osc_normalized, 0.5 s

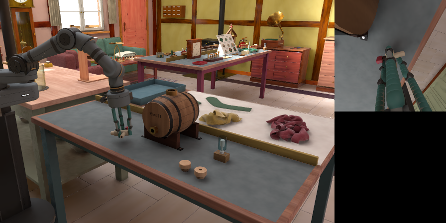R 601 333 847, 8 6 -99, 84 -54 4, 40. Base. Camera 1544 -521 1382, -59 74 -32, 78 63 0

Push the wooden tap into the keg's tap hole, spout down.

[0.075, -0.058, 0.074, 0.179, -0.158, -0.510, 0.52, 0.000, 0.000, 0.000]
